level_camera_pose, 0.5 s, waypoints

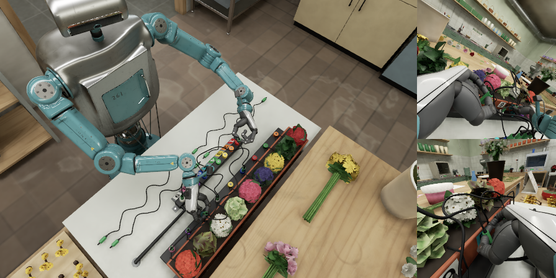R 49 1025 250, 62 69 -37, -46 -7 -88, 1, tips 18 35 105, 18 57 108, 7 45 62. L 169 921 518, -58 26 -77, -80 2 60, 1, tips 18 -35 106, 19 -57 108, 6 -45 63. Base. Camera 1945, 5 87 50, 100 -5 0
R512756312562569463454493412001t500500500i500500500m500500500 L542730380442526423420502560001t500500500i500500500m500500500 B500500500

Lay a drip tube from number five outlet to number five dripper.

R511760313558573463453493412000t502515492i503486491m500500501 L542730380442526423420502560000t502486493i503515490
